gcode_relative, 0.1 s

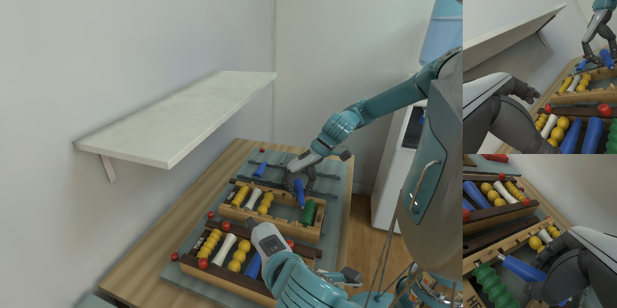R 410 -9 113, -9 15 -99, 95 30 -4, 19, tips 15 29 124, 22 62 126, 4 64 125. L 420 283 170, 20 -39 -90, -70 59 -41, 96, tips 15 12 123, 21 -106 124, 4 -106 125. Base. Camera 315 623 618, 39 -77 -50, -91 -42 -6

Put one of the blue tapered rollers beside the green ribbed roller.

T1 G91 G1 X3.5 Y6.1 Z-2.7 A0.9 B2.2 C-5.0 S4.7
